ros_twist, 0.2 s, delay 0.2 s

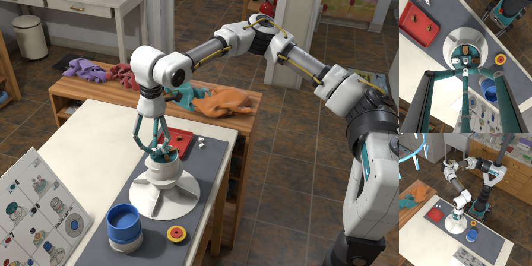R 624 -88 214, 0 0 -100, -15 99 0, 10, tips 0 -12 198, 11 6 199, -9 5 198. Base. Camera 322 717 979, 15 -76 -63, -97 -23 4

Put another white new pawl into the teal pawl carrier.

twist: {linear: {x: -0.001, y: 0.002, z: -0.027}, angular: {x: 0.00, y: 0.00, z: 0.00}}
gripper: {position: 0.000}
thumb: {thumb_x: 0.000, thumb_y: 0.000, thumb_z: 0.000}
index: {index_x: 0.000, index_y: 0.000, index_z: 0.000}
middle: {middle_x: 0.000, middle_y: 0.000, middle_z: 0.000}
cmd_vel: {linear: {x: 0.000, y: 0.000}, angular: {z: 0.00}}
